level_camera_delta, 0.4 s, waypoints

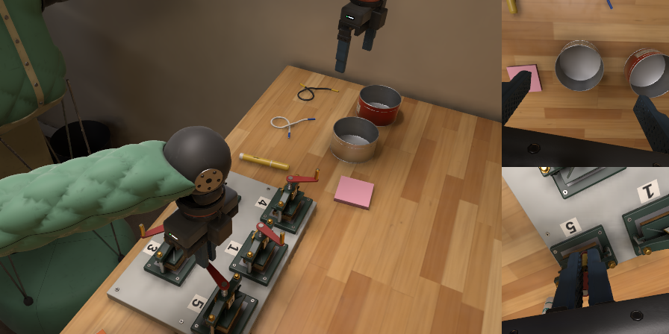R -60 605 430, 0 100 0, 62 0 79, 7. L 235 498 884, 0 100 0, 62 0 79, 110. Camera 744, 1 69 73, 100 -2 0

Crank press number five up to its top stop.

R491496431500500501493 L499499500500500500500
